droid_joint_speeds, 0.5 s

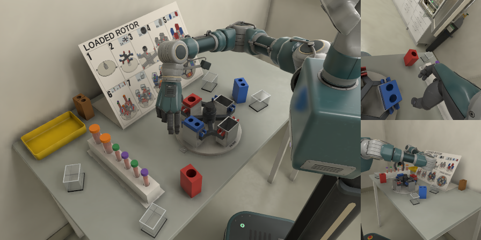R joints 65 52 -63 113 103 -74 -42, 432 -77 920, -1 -1 -100, -12 99 -1, 57, tips 15 10 125, 24 82 126, 7 83 125, -10 41 66, -22 39 60. Torso joints 640. Base. Camera 263 551 1583, 17 -69 -71, -97 -23 -1

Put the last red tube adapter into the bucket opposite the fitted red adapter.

[0.19, -0.70, -0.18, -0.49, 0.30, -0.84, -1.25, 0.40, 0.000, 0.000, 0.000, 0.000, 0.000, 0.000, 0.000, 0.000, 0.000, 0.000, 0.000, 0.000, 0.000, 0.000, 0.000, 0.000, 0.000, 0.000, 0.000]
